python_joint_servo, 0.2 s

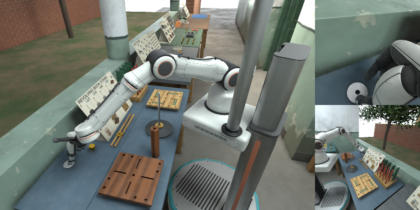R joints -60 66 66 -73 47 126, 567 630 49, 16 34 -93, 90 -43 0, 21, tips 21 37 176, 22 96 178, 9 62 105, -14 57 94, -30 56 84. Torso joints 575. Base. Camera -226 872 816, 53 -64 -55, -78 -63 -1
arm.servo_j([-1.044, 1.159, 1.145, -1.280, 0.829, 2.196])
arm.gripper.move(0.021)
arm.move_thumb(0.021, 0.037, 0.176)
arm.move_index(0.022, 0.096, 0.178)
arm.move_middle(0.009, 0.062, 0.105)
arm.move_ring(-0.014, 0.057, 0.094)
arm.move_little(-0.030, 0.056, 0.084)
torso.move(0.575)
base.move(0.000, 0.000, 0.000)

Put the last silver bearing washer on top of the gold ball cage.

arm.servo_j([-1.043, 1.226, 1.065, -1.268, 0.830, 2.184])
arm.gripper.move(0.020)
